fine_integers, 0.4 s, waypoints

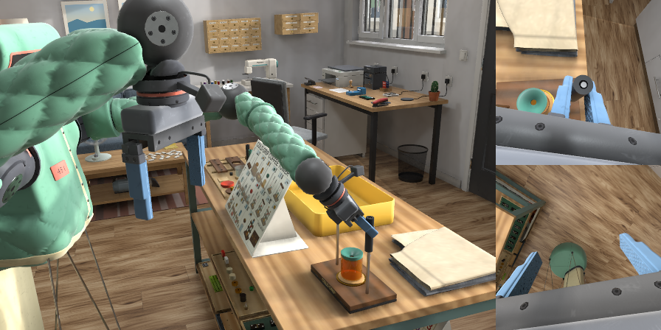R 587 -654 520, 0 0 -100, -43 -90 0, 110. L 970 -179 211, 68 5 -73, 8 -100 1, 18. Base. Camera 707 -1216 742, -3 95 -32, 100 2 -5
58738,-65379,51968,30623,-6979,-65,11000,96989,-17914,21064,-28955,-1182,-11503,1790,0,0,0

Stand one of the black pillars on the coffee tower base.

58746,-65395,51947,30623,-6978,-56,11000,96967,-17889,14589,-28948,-1170,-11516,34,-15,-22,-3
